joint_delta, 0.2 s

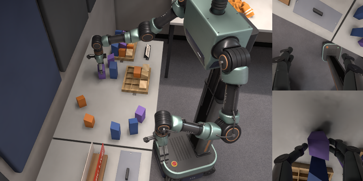R joints 35 17 45 14 -81 86, 572 -403 83, 0 0 -100, -14 -99 0, 53, tips 0 -35 145, 12 35 147, -12 35 147. L joints 2 30 116 33 -114 104, 404 341 222, 0 0 -100, 0 -100 0, 126, tips 0 75 145, 12 -74 147, -12 -74 147. Torso joints 930. Base. Camera 664 884 1365, -16 -62 -77, -97 26 0

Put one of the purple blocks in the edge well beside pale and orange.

R502499490499510499491t500505500i500495500m500495500 B500500500
